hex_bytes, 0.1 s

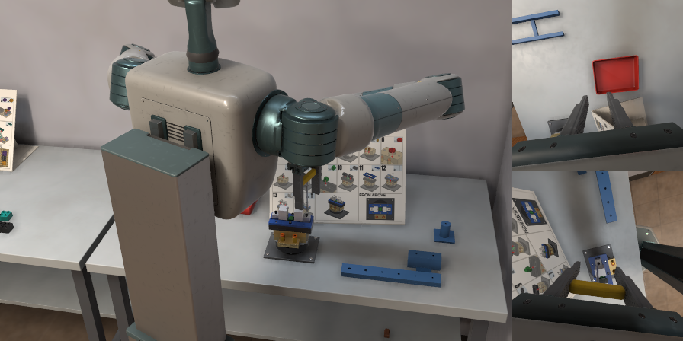R 102 981 1455, 1 100 0, -57 1 -82, 79. L -87 1042 1653, 0 100 0, 23 0 97, 42. Base. Camera 2019, -2 52 85, 100 4 0

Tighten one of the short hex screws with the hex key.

7FA7FC7FD7E87FE7F675D800800800800800800AC0800800800
